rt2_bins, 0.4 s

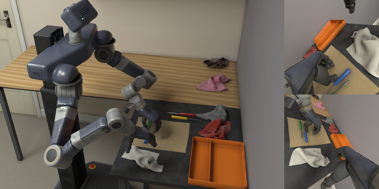R 422 -250 152, 0 0 -100, 71 71 0, 96, tips 15 -12 123, 21 106 124, 4 106 125, -13 107 122, -28 104 102. L 410 -22 68, 1 6 -100, -99 14 0, 25, tips 15 -26 125, 21 -67 126, 4 -66 125, -12 -67 122, -28 -69 110. Base. Camera 761 -1295 1129, -25 81 -54, 96 29 -1

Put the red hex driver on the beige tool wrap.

0 128 128 128 128 128 128 0 128 128 128 128 128 128 128 128 128 128 128 128 128 128 128 152 172 139 129 128 80 186 128 128 128 128 128 128 128 128 128 128 128 128 128 128 128 128 128 128
